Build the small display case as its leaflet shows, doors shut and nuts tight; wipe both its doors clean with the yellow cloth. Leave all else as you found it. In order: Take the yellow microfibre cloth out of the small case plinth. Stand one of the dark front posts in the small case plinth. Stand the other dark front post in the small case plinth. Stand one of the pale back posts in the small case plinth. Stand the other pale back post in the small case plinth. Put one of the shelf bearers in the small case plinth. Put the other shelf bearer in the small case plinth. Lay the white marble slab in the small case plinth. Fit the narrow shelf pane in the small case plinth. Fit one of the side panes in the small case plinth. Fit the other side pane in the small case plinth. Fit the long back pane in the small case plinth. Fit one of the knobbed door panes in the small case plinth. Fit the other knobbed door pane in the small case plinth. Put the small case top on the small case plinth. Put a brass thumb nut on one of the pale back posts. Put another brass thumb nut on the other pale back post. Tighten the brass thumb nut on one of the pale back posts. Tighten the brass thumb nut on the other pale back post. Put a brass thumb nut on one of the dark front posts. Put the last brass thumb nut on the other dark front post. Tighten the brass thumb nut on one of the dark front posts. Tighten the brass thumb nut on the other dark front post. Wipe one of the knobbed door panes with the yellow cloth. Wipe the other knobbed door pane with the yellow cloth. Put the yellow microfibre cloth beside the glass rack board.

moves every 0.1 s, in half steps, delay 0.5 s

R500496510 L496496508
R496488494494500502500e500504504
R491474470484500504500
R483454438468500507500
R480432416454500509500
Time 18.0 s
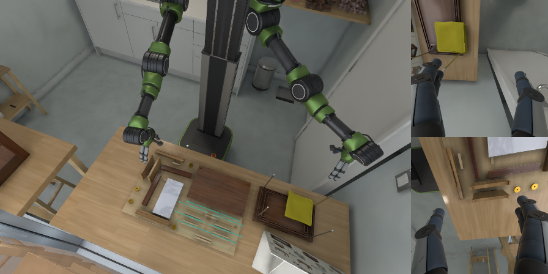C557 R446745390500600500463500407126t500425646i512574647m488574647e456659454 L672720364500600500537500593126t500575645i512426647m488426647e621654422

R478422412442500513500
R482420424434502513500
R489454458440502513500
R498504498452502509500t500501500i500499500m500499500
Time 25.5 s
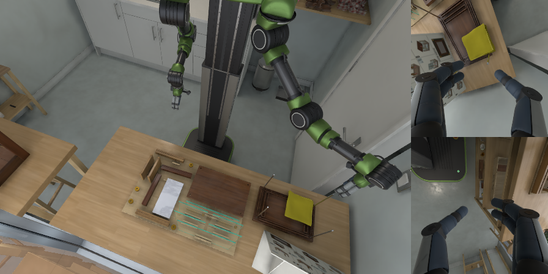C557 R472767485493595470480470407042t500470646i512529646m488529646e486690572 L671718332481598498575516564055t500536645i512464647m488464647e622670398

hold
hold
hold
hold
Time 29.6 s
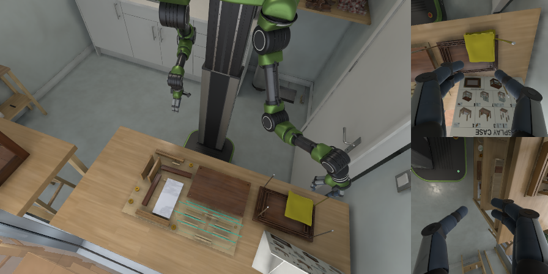C557 R472767482493595470481469407042t500470646i512529646m488529646e486690566 L651726333500600501586500448055t500536645i512464647m488464647e601702414

L498604502
L498576502
L498546502
L498522502498500500500
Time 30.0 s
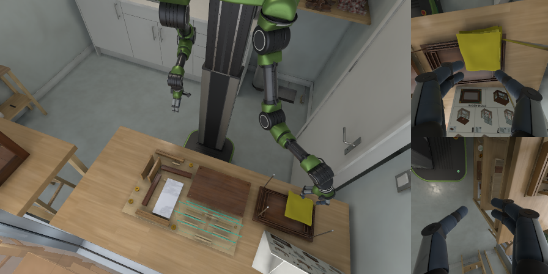C557 R472767482493595470481469407042t500470646i512529646m488529646e486690565 L651757332500600502585501448055t500536645i512464647m488464647e599705418

hold
hold
hold
hold
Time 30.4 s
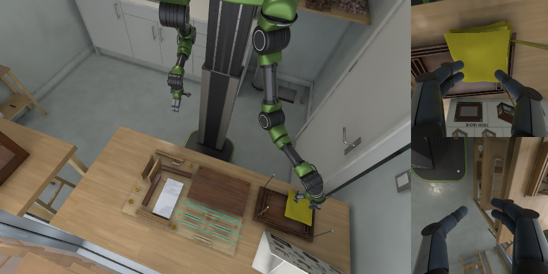C557 R472767482493595470481469407042t500470646i512529646m488529646e486690565 L650774332500600501585500447055t500536645i512464647m488464647e599706419

hold
hold
L500498500
hold
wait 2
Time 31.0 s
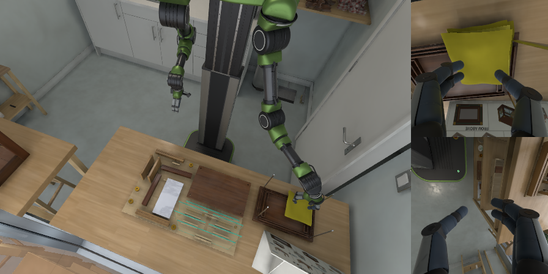C557 R472767482493595470481469407042t500470646i512529646m488529646e486690566 L650776332500600500585500447055t500536645i512464647m488464647e599706419

L500508502
L498518502
L498532502
L498542502
L498542502
L498536502500500502500
L498522502
hold
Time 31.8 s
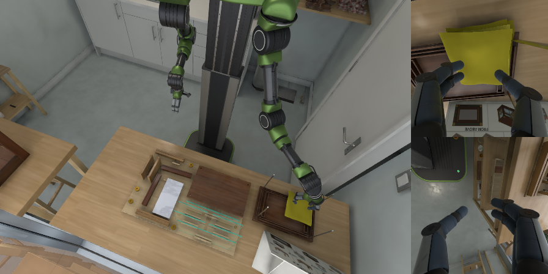C557 R472767482493595470481469407042t500470646i512529646m488529646e486690566 L650778332500600500585500447055t500536645i512464647m488464647e599705418

hold
hold
hold
L498502502
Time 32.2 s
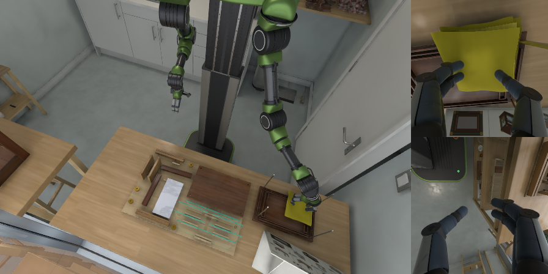C557 R472767482493595470481469407042t500470646i512529646m488529646e486690566 L650784332500600500585500447055t500536645i512464647m488464647e600704416

L500506502498498498500
L500510502
L500512502
L498512502
L498512502
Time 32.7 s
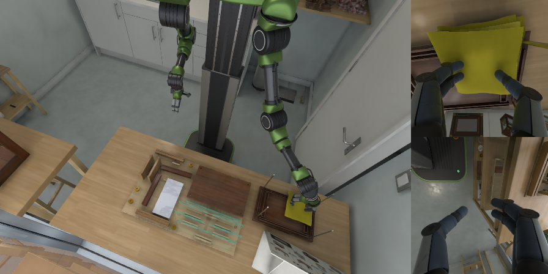C557 R472767482493595470481469407042t500470646i512529646m488529646e486690566 L650786332499600500585501447055t500536645i512464647m488464647e601704416

L498514502
L500514502t500501501
L500498502
hold
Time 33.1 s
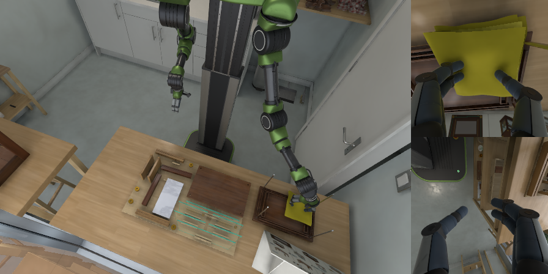C557 R472767482493595470481469407042t500470646i512529646m488529646e486690566 L650788332500600500585500448055t500536645i512464647m488464647e601704415

Lt500503501
hold
Lt500503500
Lt500504500
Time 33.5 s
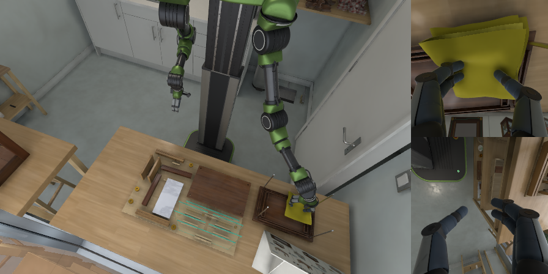C557 R472767482493595470481469407042t500470646i512529646m488529646e486690566 L650789332501600499585499448053t500534645i512465646m488464647e601703415

hold
L500500502t500504500
L500502502t500504500
hold
L500502502t500501500i500501500m500502500
Lt500496500i500505500m500505500
